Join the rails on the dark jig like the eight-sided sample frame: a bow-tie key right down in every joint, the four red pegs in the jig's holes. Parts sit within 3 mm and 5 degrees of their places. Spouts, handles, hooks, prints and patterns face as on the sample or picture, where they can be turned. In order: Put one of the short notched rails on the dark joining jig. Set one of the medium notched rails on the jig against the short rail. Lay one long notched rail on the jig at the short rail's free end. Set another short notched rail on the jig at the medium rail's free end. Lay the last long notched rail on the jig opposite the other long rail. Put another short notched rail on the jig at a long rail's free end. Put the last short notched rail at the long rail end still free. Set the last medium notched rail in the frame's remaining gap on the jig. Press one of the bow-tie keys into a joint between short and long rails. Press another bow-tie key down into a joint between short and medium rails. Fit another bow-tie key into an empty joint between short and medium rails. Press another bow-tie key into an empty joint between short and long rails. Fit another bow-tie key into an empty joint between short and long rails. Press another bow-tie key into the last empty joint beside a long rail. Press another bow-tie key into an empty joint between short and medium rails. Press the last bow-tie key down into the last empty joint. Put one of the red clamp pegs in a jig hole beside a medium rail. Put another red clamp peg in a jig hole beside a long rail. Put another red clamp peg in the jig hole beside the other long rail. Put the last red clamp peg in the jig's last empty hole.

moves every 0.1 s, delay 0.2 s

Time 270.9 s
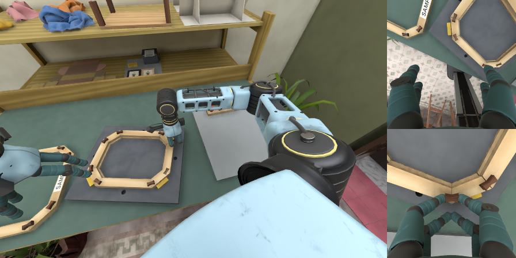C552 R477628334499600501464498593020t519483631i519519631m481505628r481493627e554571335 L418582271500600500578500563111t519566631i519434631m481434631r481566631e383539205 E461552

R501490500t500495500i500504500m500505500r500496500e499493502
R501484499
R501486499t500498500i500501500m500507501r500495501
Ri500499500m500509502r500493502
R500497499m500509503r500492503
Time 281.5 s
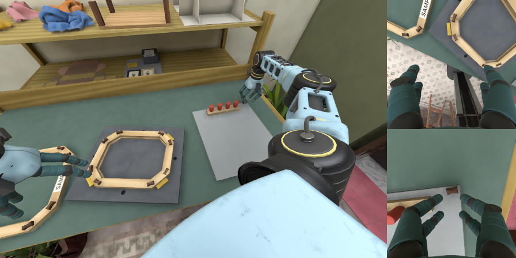C552 R576627404500600500598500519030t518477631i519523631m481523631r481477631e578561328 L418582271500600500578500563111t519566631i519434631m481434631r481566631e383539204 E461552

R502514499501490500500
R501515499
R500513498
R500509498
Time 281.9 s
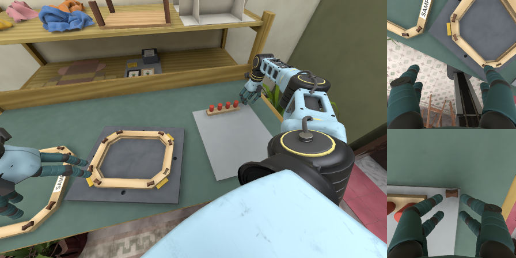C552 R577632404500600500595500532030t518477631i519523631m481523631r481477631e576562329 L418582271500600500578500563111t519566631i519434631m481434631r481566631e383539204 E461552

R500504498
hold
hold
hold
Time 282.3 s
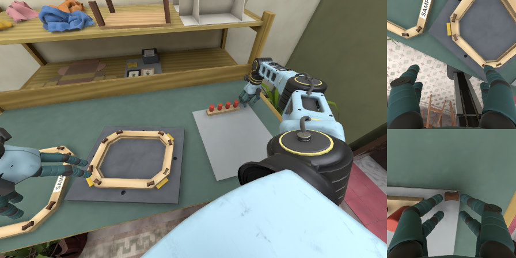C552 R577635405500600500595500533030t518477631i519523631m481523631r481477631e575563329 L418582271500600500578500563111t519566631i519434631m481434631r481566631e383539204 E461552

Rt500506500i500495500m500494500r500506500
hold
Rt500506500i500495500r500506500
Rt500501500i500499500
Rt500506498i500490497m500492497r500508497
Rt500512495i500482493m500484493r500516493
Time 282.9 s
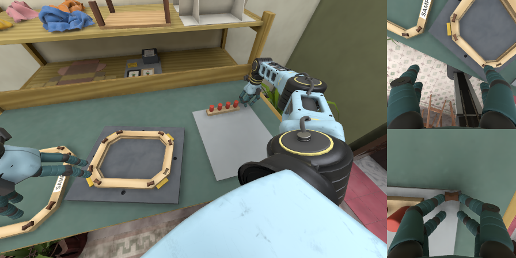C552 R577635405500600501595500533022t518482632i519520632m481517631r481483631e575563329 L418582271500600500578500563111t519566631i519434631m481434631r481566631e383539204 E461552

Rt500516493i500476489m500479490r500520490
Ri500477490m500485493r500514493
Rt500515494i500476489m500489495r500511495
hold
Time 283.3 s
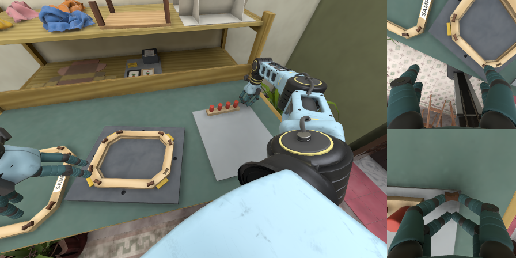C552 R577635405500600501595500533019t518483631i519519631m481506627r481494627e575563329 L418582271500600500578500563111t519566631i519434631m481434631r481566631e383539204 E461552

R499494498i500476490
R497488497
R491475495500499501500
R481459490500497500500
